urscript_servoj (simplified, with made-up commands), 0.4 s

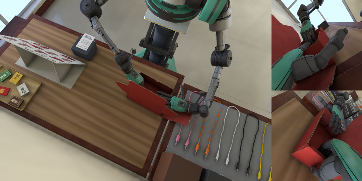R joints 68 40 -81 102 74 -47 -28, 471 -11 33, 17 -2 -99, 13 99 0, 21, tips 15 33 122, 21 69 125, 4 69 125, -13 69 121, -28 67 109. L joints 30 35 -16 71 103 -86 -90, 483 209 7, 2 -46 -89, -3 89 -46, 92, tips 117 -42 41, 29 -145 95, 4 -153 102, -17 -144 98, -42 -126 81. Torso joints 243. Base. Camera 822 120 975, -32 -11 -94, -42 91 3
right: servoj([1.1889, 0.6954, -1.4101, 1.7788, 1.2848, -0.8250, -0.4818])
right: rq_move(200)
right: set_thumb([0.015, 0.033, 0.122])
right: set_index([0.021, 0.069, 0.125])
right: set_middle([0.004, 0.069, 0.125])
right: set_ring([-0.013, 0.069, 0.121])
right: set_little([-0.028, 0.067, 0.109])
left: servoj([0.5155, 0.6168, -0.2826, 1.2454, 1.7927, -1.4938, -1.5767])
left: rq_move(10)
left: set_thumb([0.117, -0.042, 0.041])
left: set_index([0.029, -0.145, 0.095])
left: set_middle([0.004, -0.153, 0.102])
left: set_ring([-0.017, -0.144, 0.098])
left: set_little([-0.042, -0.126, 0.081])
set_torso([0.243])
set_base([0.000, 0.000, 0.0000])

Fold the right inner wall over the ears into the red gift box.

right: servoj([1.1473, 0.7420, -1.3765, 1.7950, 1.3604, -0.7490, -0.5618])
right: rq_move(247)
right: set_thumb([0.018, 0.055, 0.114])
right: set_index([0.021, 0.053, 0.121])
right: set_middle([0.004, 0.060, 0.123])
right: set_ring([-0.013, 0.066, 0.120])
right: set_little([-0.028, 0.066, 0.109])
left: servoj([0.5187, 0.6138, -0.2879, 1.2344, 1.7896, -1.4974, -1.5714])
left: rq_move(14)
left: set_index([0.023, -0.145, 0.095])
left: set_little([-0.041, -0.129, 0.076])
set_base([0.000, 0.000, 0.0003])
